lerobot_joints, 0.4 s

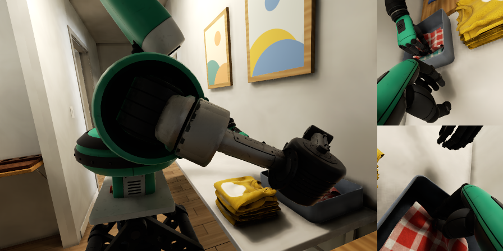R joints 65 19 -64 66 92 -66 -59, 541 22 54, 1 8 -100, -3 100 8, 0, tips 15 39 125, 21 51 126, 3 47 125, -13 47 122, -27 49 109. L joints 71 72 -76 111 101 -52 -39, 446 205 107, 1 0 -100, -36 93 0, 30, tips 15 -24 124, 21 -69 125, 4 -69 126, -13 -70 121, -27 -72 109. Torso joints 269. Base. Camera 12 -543 408, 26 95 -16, 96 -27 -9
{"right_j1.pos": 64.7, "right_j2.pos": 18.6, "right_j3.pos": -63.8, "right_j4.pos": 65.7, "right_j5.pos": 91.6, "right_j6.pos": -65.7, "right_j7.pos": -59.4, "right_grip.pos": 0, "right_thumb_x.pos": 15.1, "right_thumb_y.pos": 39.1, "right_thumb_z.pos": 124.5, "right_index_x.pos": 21.5, "right_index_y.pos": 51.1, "right_index_z.pos": 125.8, "right_middle_x.pos": 3.0, "right_middle_y.pos": 46.6, "right_middle_z.pos": 125.2, "right_ring_x.pos": -12.6, "right_ring_y.pos": 46.8, "right_ring_z.pos": 122.1, "right_little_x.pos": -27.1, "right_little_y.pos": 48.9, "right_little_z.pos": 109.3, "left_j1.pos": 70.6, "left_j2.pos": 71.5, "left_j3.pos": -76.0, "left_j4.pos": 110.7, "left_j5.pos": 101.4, "left_j6.pos": -52.5, "left_j7.pos": -39.1, "left_grip.pos": 31, "left_thumb_x.pos": 14.9, "left_thumb_y.pos": -24.1, "left_thumb_z.pos": 124.0, "left_index_x.pos": 20.9, "left_index_y.pos": -69.1, "left_index_z.pos": 125.0, "left_middle_x.pos": 3.6, "left_middle_y.pos": -69.1, "left_middle_z.pos": 125.6, "left_ring_x.pos": -12.9, "left_ring_y.pos": -69.7, "left_ring_z.pos": 121.5, "left_little_x.pos": -27.3, "left_little_y.pos": -71.6, "left_little_z.pos": 109.5, "t1.pos": 268.9, "forward.pos": 0.0, "left.pos": 0.0, "turn_left.pos": 0.0}

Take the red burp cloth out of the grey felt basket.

{"right_j1.pos": 68.6, "right_j2.pos": 20.1, "right_j3.pos": -64.5, "right_j4.pos": 69.5, "right_j5.pos": 89.7, "right_j6.pos": -69.6, "right_j7.pos": -53.3, "right_grip.pos": 0, "right_thumb_x.pos": 20.5, "right_thumb_y.pos": 78.4, "right_thumb_z.pos": 102.1, "right_index_x.pos": 18.3, "right_index_y.pos": 26.5, "right_index_z.pos": 112.6, "right_middle_x.pos": 5.6, "right_middle_y.pos": 36.6, "right_middle_z.pos": 119.3, "right_ring_x.pos": -12.6, "right_ring_y.pos": 46.8, "right_ring_z.pos": 122.1, "right_little_x.pos": -27.5, "right_little_y.pos": 49.6, "right_little_z.pos": 109.2, "left_j1.pos": 70.7, "left_j2.pos": 71.5, "left_j3.pos": -76.0, "left_j4.pos": 110.8, "left_j5.pos": 101.4, "left_j6.pos": -52.5, "left_j7.pos": -39.0, "left_grip.pos": 31, "left_thumb_x.pos": 14.4, "left_thumb_y.pos": -23.5, "left_thumb_z.pos": 124.0, "left_index_x.pos": 20.9, "left_index_y.pos": -69.2, "left_index_z.pos": 125.0, "left_middle_x.pos": 3.6, "left_middle_y.pos": -69.0, "left_middle_z.pos": 125.6, "left_ring_x.pos": -12.9, "left_ring_y.pos": -69.7, "left_ring_z.pos": 121.4, "left_little_x.pos": -28.0, "left_little_y.pos": -71.1, "left_little_z.pos": 109.5, "t1.pos": 268.4, "forward.pos": 0.0, "left.pos": -0.2, "turn_left.pos": 0.0}
